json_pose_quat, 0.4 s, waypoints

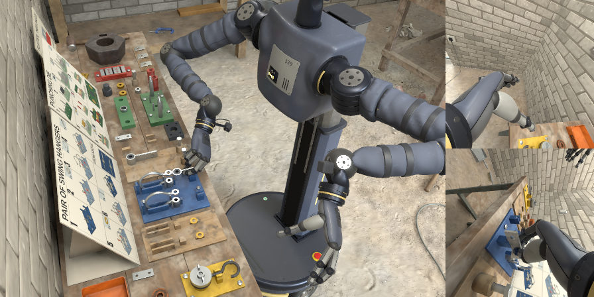R 441 -24 49, 70 -8 -71, 17 98 5, 0, tips 15 40 124, 24 54 125, 6 55 125, -10 42 56, -22 41 51. L 447 483 247, 78 -13 -61, -4 -99 15, 96, tips 15 12 123, 21 -106 124, 4 -106 125, -13 -107 122, -28 -104 102. Base. Camera 864 797 1025, -41 -60 -69, -84 54 3
{"right": {"position": [0.441, -0.024, 0.049], "rotation": [0.378, 0.089, 0.921, -0.007], "gripper": 0.000, "thumb": [0.015, 0.040, 0.124], "index": [0.024, 0.054, 0.125], "middle": [0.006, 0.055, 0.125], "ring": [-0.010, 0.042, 0.056], "little": [-0.022, 0.041, 0.051]}, "left": {"position": [0.447, 0.483, 0.247], "rotation": [0.079, 0.896, 0.014, 0.436], "gripper": 0.096, "thumb": [0.015, 0.012, 0.123], "index": [0.021, -0.106, 0.124], "middle": [0.004, -0.106, 0.125], "ring": [-0.013, -0.107, 0.122], "little": [-0.028, -0.104, 0.102]}, "base": [0.000, 0.000, 0.000]}

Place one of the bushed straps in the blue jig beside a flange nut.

{"right": {"position": [0.460, -0.028, 0.049], "rotation": [0.382, 0.089, 0.920, -0.005], "thumb": [0.017, 0.058, 0.116], "index": [0.022, 0.045, 0.122], "middle": [0.005, 0.046, 0.121]}, "left": {"position": [0.448, 0.483, 0.247]}}
